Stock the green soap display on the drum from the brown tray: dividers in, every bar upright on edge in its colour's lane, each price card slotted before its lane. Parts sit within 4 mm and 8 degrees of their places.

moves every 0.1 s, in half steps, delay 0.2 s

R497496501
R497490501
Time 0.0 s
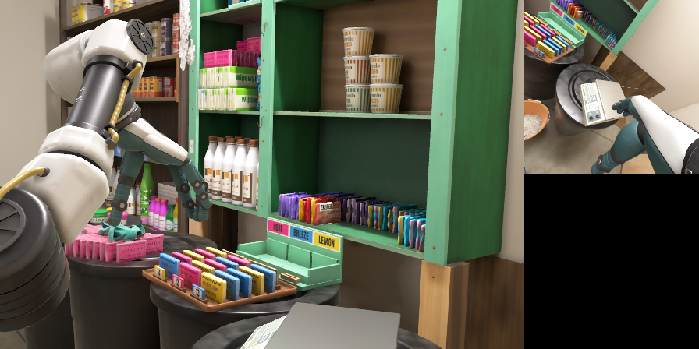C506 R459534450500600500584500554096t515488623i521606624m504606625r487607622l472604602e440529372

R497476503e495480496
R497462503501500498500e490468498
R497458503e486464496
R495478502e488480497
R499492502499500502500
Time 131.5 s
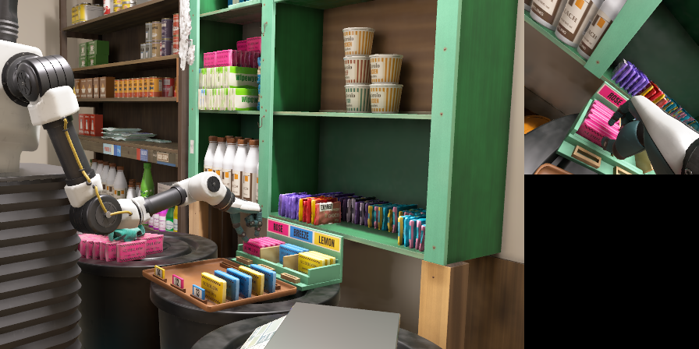C506 R490585663526595517579469553013t515527624i515567626m507544568r490542560l478541554e397561592

R475494429485504493500m500500502r500500502l501499503
R472502408483504490500r500500502l501499503
R469502395481506489500m500500502
R466502387479506488500m499500502r500500502
R467502390479506488500m499500502r500499501
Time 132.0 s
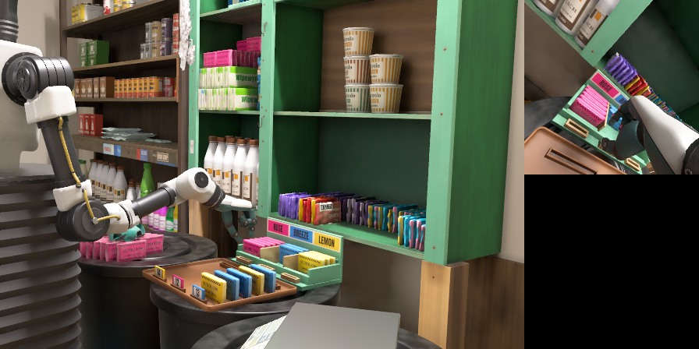C506 R485584644533594504578470554014t515527624i515567626m507544571r490541565l479539559e391563577

R467504390479506488500m500500502r500499501
R467504390479506488500m500500502
R465504389479506488500
R465504389479506488500
R467504390479506488500
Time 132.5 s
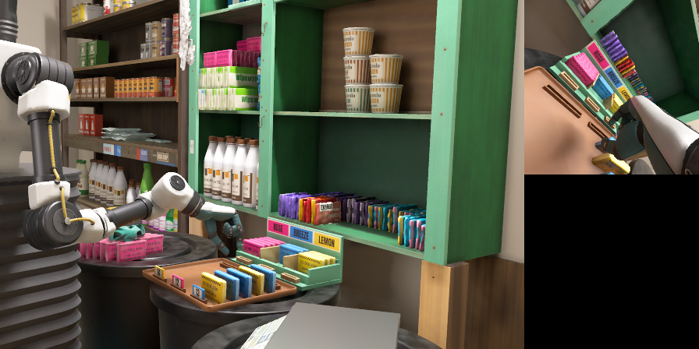C506 R476586612543589484578472556014t515527624i515567626m506544574r490540566l479539559e384558549

R468504393479506488500
R471506401481504489500
R474510413483504490500
R481514436486504491500
R488518459491504496500
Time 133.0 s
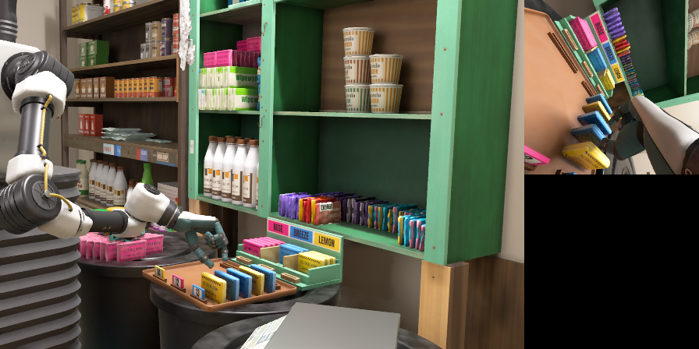C506 R470587588550581470578473557014t515527624i515567626m506544574r490540566l479539559e384540522

R493512481
R498506495
R499500502498500499500
hold
hold
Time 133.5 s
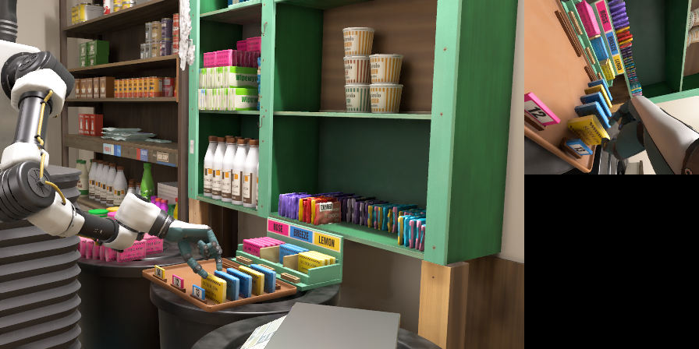C506 R468590582551579466578474557014t515527624i515567626m506544574r490540566l479539559e383537519

hold
hold
hold
R501498503
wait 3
R498502504
R498508504
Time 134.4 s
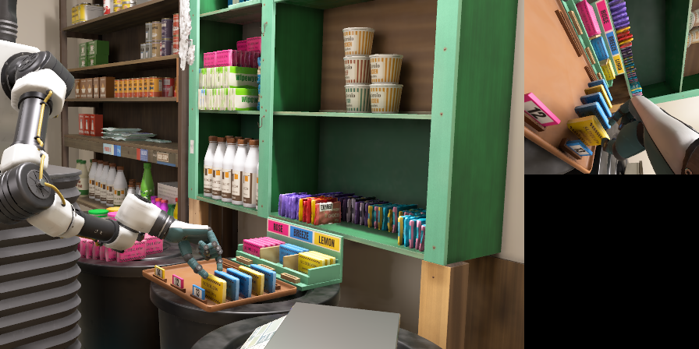C506 R468590582551579466578474557014t515527624i515567626m506544574r490540566l479539559e383538519

R499516502
R501522503t500505500i500494500
R500520504
R498514504t500505500i500494500
R499506502499498502500t500505500i501494500
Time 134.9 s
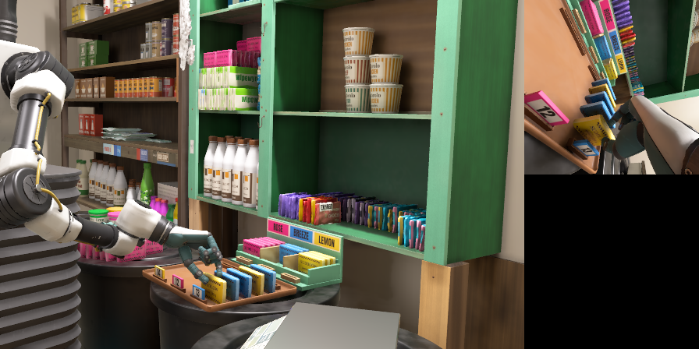C506 R468595583551579466578474557008t515530625i515563626m506544574r490540566l479539559e380541522

Rt501502499i501496499
Rt501507498i501491497m500500499r500500498l500500499
Rt502512496i502486495m500500497r500500497l500500497
Rt502514496i502486495l501500497
R499496502t502515495i503485495m500500497r500500497
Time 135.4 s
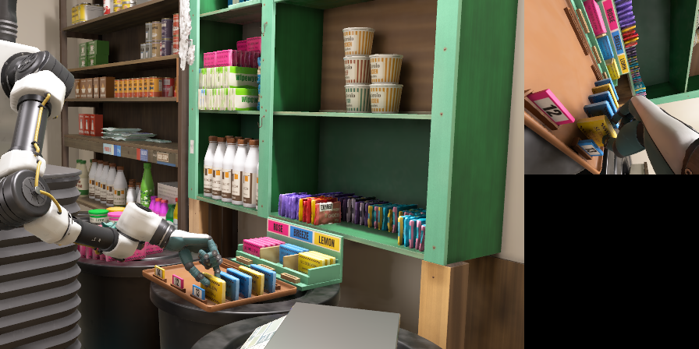C506 R468596583551579466578475558005t515532624i515560626m506544573r490540564l479539558e380541523

R499484502m500500497r500500497l501501498
R499466502i502486495m500500497l500500498
R499436502501500498500t501514496m500500497r500500497l500500498
R501414503m500500497l500500498
R510416511m500500497r500501497l500501498
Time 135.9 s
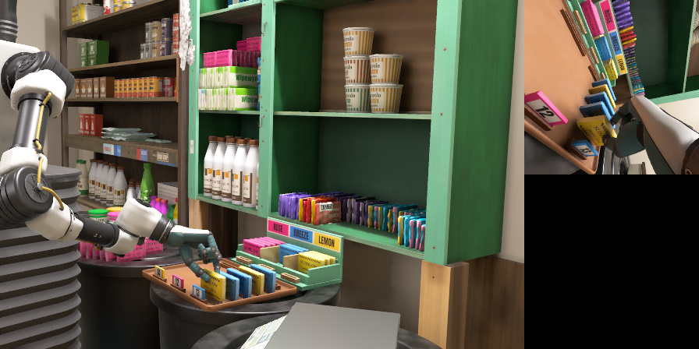C506 R468590583551579466578474557005t515532624i516560625m506544568r491540560l479539554e384537519

R525434522501500498500
R548462540502502496500m500500497l500501498
R567482555503502495500r499501499
R582496566505500494500
R588498571506498492500
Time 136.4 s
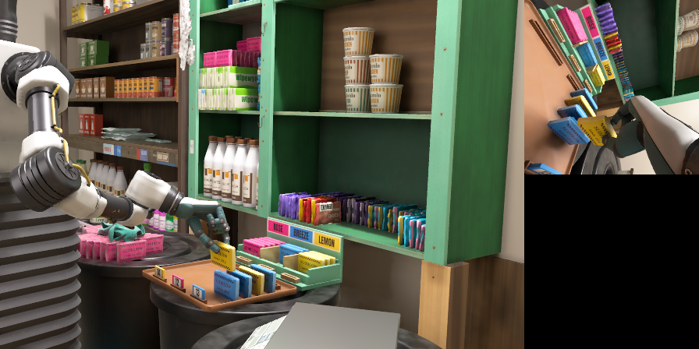C506 R477577589552579467578472556005t515532624i516560625m506544564r490541557l479541552e395536521

R594500574506500492500m500501499r500501499l500501499
R595500575504500491500
R594498574504500491500
R592498573507500490500
R591498570506500492500
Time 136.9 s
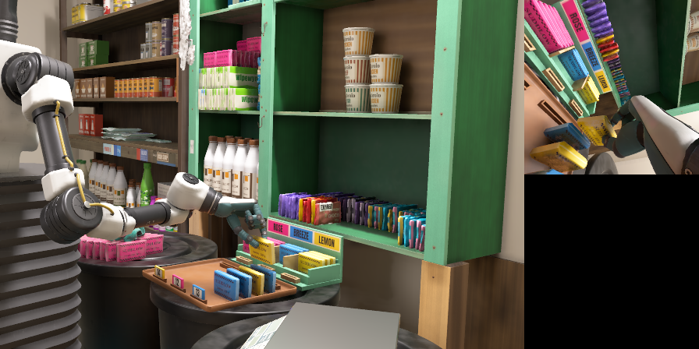C506 R501577608557577471576465555006t515532624i516560625m506545563r490542556l478542551e401554550

R584500565504498491500
R568504553503498493500
R548510540504500495500
R526508521503500497500
R509502509
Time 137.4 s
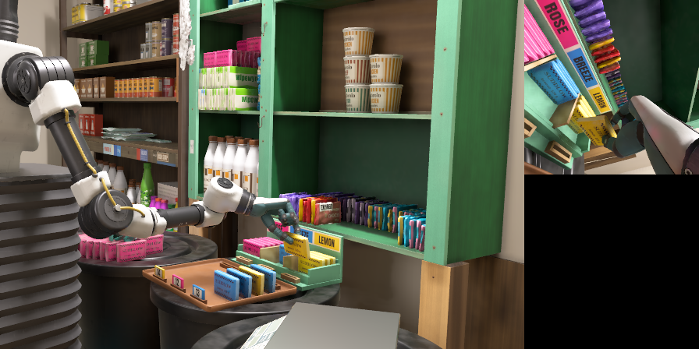C506 R521579623561574474574458553006t515532624i516560625m506545563r490542556l478542550e411556573

hold
hold
R498498499
hold
hold
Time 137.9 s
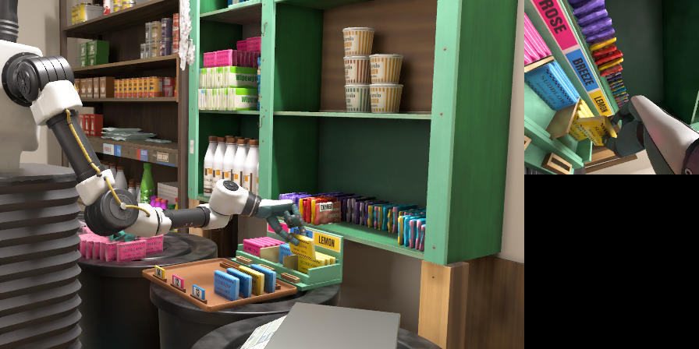C506 R522580624562574474573458553006t515532624i516560625m506545563r490542556l478542550e411556575

R498498499499500497500
R496504498497500497500
R498514499
R499520502
R503530503
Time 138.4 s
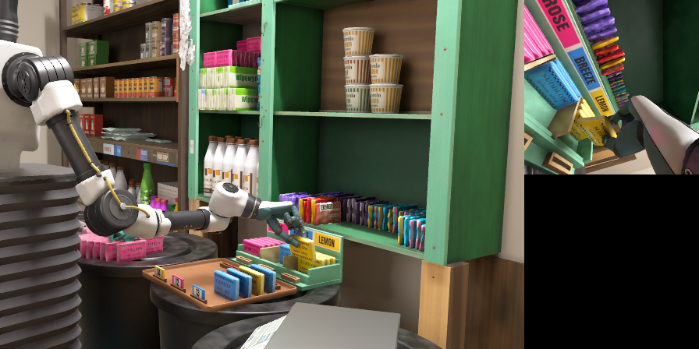C506 R523581624563573473573457554006t515532624i516560625m506545563r490542556l478542550e411556575

R503538503
R503540503
R503536503t501512497i502490497r500501500
R501524503t500504499i500497499
R499514502t500499500i500501500r500499500
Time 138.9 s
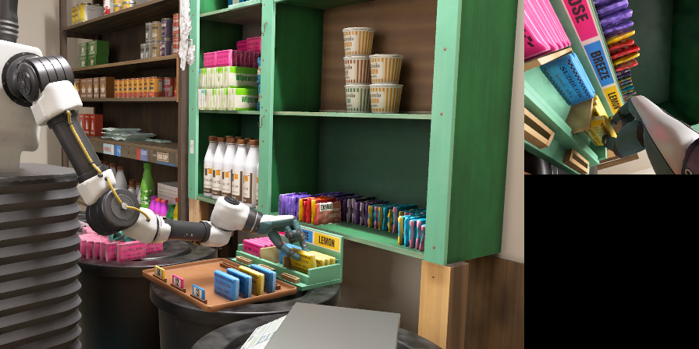C506 R524591624563573473573457554006t515532624i516560625m506545563r490542556l478542550e412556578

Rt500497500i499503500r500499500
Rt500497500i500503500
R496490498
R496484498i500502500
R500474500
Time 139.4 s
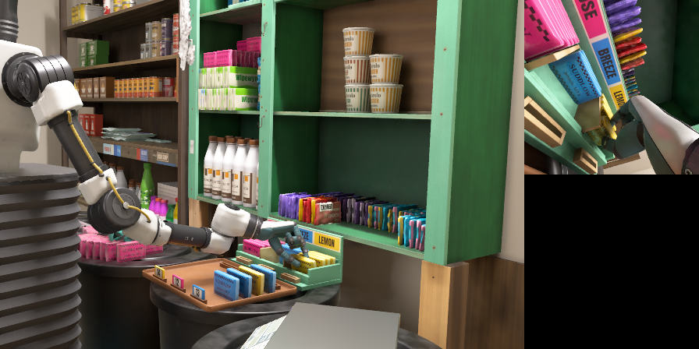C506 R524593625563573473573457554011t515528625i516562625m506545563r490542556l478542550e412556579

R500468500t500498500i499504500m500500502r500500501l500499501
R495460497m500501504r500498503l500499503
R486460491t500499500m500499505r500499506l501497504
R473470483499500502500i500501500m500498507l501498505
R459484470498500504500r500500503
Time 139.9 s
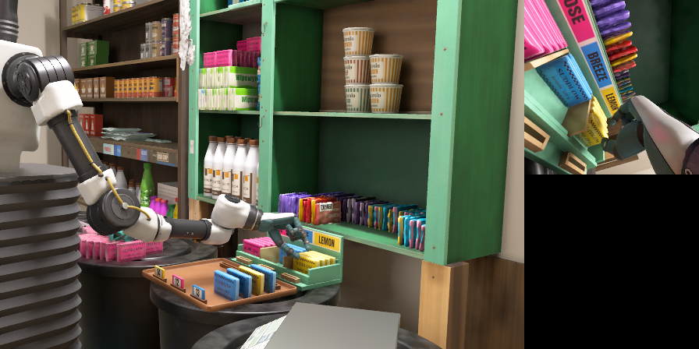C506 R523586624563573474573457554015t515526624i515567625m506545566r490540559l478540553e411556576

R439496455496500505500m500501503r500500502
R424500441495500506500m500500502r500500502l500500502
R411502435494500508500m500500502r500500502
R406502431494500508500r500500502l500500502
R405504430494502508500m500500502r500500502
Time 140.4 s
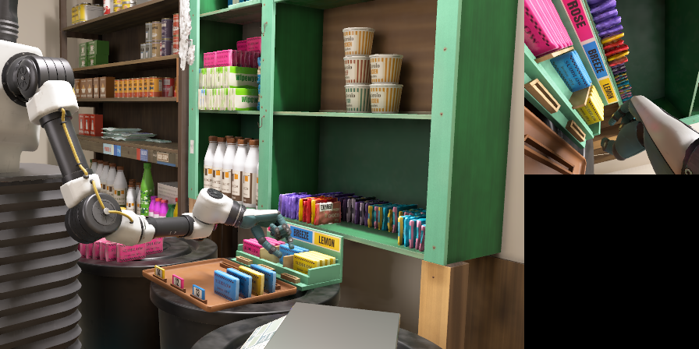C506 R505585611559576471575463556014t515526624i515568625m507543573r490540564l479539558e402557559

R405504428494502508500l500500502
R406504431494500508500
R410506432494500508500
R425510443497500507500
R443514456497500507500
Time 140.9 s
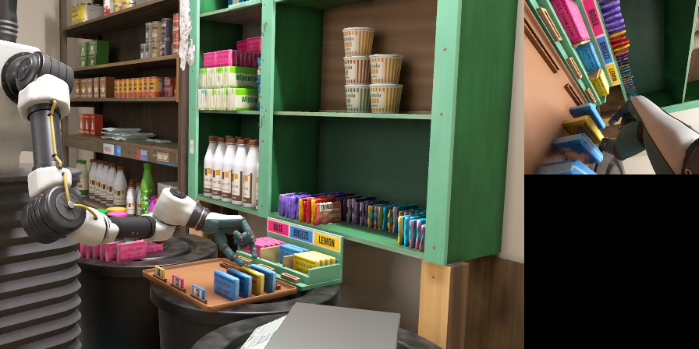C506 R484587594554578468577470557014t515526624i515568625m507543574r490540566l478539560e390548533

R463514474
R484510488
R493506497
hold
hold
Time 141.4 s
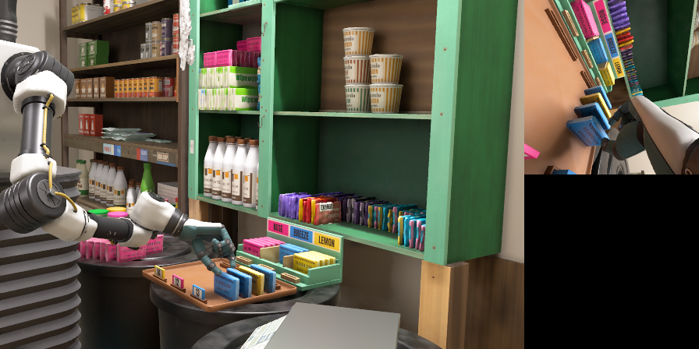C506 R475590587552579467577474557014t515526624i515568625m507543574r490540566l478539560e386543525

hold
R501502503
R501508503
R499516502
R499522502t500505500i500495500
R498520504
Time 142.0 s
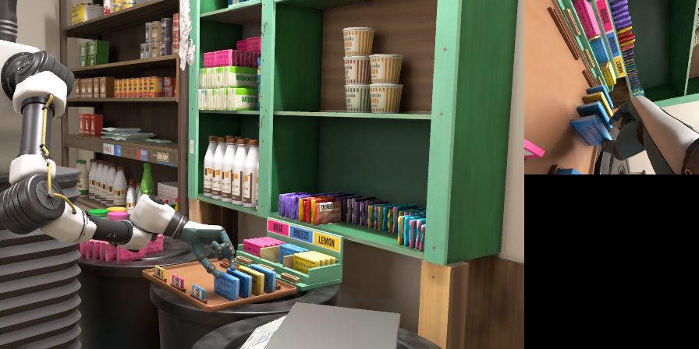C506 R475593588551579467578474557014t515526624i515568625m507543574r490540566l478539560e385544527

R498514504t500505500i500495500
R499504502499502502500t500505500i501494500
Rt500505500i500499500
Rt501503499i501496499l501500499
Rt501508497i501490497m500500498r500500498l501501498
